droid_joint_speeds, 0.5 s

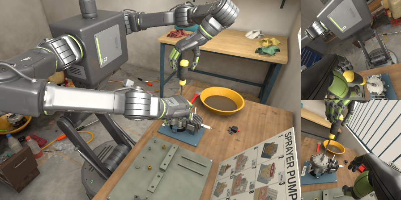R joints 117 61 -127 106 -34 30 133, 479 -172 1043, 3 35 -94, 54 78 31, 46, tips 15 16 124, 23 77 125, 6 77 125, -10 40 66, -22 39 59. L joints 100 7 -80 59 131 -113 -97, 438 4 1142, 0 -2 -100, 95 30 0, 46, tips 15 -16 124, 21 -78 125, 4 -77 125, -13 -77 121, -27 -80 109. Torso joints 448. Base. Camera 627 -635 1476, -37 71 -60, 89 45 -2

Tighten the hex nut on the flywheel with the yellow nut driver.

[0.02, 0.00, 0.00, 0.00, 0.00, 0.00, 0.01, 0.52, 0.000, 0.000, 0.000, 0.000, 0.000, 0.000, 0.000, 0.000, 0.000, 0.000, 0.000, 0.000, 0.000, 0.000, 0.000, 0.02, 0.26, -0.04, 0.33, 0.06, 0.48, 0.62, 0.52, 0.000, 0.000, 0.000, 0.000, 0.000, 0.000, 0.000, 0.000, 0.000, 0.000, 0.000, 0.000, 0.000, 0.000, 0.000, -0.004, 0.000, 0.000, 0.000]
